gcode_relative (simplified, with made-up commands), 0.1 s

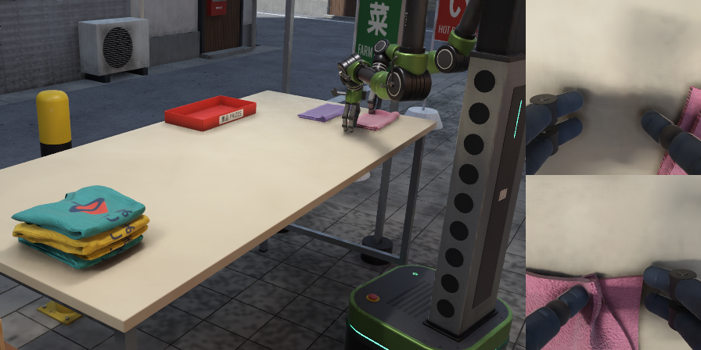R 501 -233 23, 2 1 -100, 36 -93 0, 42, tips 0 -28 145, 12 31 147, -12 31 147. L 399 31 22, 0 0 -100, 36 -93 0, 45, tips 0 30 145, 12 -31 147, -12 -31 147. Base. Camera -895 1722 603, 67 -65 -35, -68 -73 4

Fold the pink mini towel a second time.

T1 G91 G1 X0.6 Y-2.1 Z5.5 A0.5 B-0.9 C0.0 S43.0
T1 M100 (thumb) 0.0 -2.3 0.1
T2 G91 G1 X-0.8 Y2.2 Z5.0 A0.0 B0.0 C0.0 S47.5
